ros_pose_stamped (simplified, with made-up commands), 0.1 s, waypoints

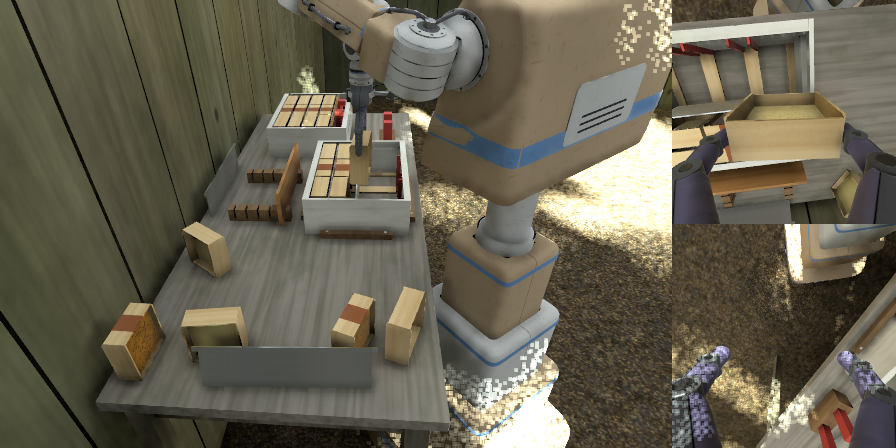R 339 -315 236, 0 0 -100, 16 99 0, 111, tips 0 -64 146, 0 64 146. L 376 136 251, -4 5 -100, -76 65 6, 103, tips 0 61 146, 0 -58 147. Base. Camera -463 729 728, 70 -42 -58, -54 -84 -4
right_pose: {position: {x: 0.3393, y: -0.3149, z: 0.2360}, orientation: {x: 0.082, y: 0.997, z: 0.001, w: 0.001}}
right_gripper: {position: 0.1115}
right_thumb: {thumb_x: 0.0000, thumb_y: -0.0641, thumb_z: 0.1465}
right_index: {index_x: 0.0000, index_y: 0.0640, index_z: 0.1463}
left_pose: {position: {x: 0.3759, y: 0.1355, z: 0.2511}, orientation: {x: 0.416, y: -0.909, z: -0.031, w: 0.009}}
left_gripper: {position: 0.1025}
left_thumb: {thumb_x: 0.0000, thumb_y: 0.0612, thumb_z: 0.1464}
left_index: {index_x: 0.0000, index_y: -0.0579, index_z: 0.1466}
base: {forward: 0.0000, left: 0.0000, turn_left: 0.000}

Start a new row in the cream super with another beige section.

right_pose: {position: {x: 0.3393, y: -0.3139, z: 0.2358}, orientation: {x: 0.076, y: 0.997, z: -0.002, w: 0.001}}
right_gripper: {position: 0.1111}
right_thumb: {thumb_x: 0.0000, thumb_y: -0.0640, thumb_z: 0.1465}
right_index: {index_x: 0.0000, index_y: 0.0637, index_z: 0.1463}
left_pose: {position: {x: 0.3791, y: 0.1134, z: 0.2513}, orientation: {x: 0.435, y: -0.900, z: -0.027, w: 0.011}}
left_gripper: {position: 0.0883}
left_thumb: {thumb_x: 0.0000, thumb_y: 0.0457, thumb_z: 0.1477}
left_index: {index_x: 0.0000, index_y: -0.0359, index_z: 0.1479}
base: {forward: -0.0004, left: 0.0007, turn_left: 0.000}
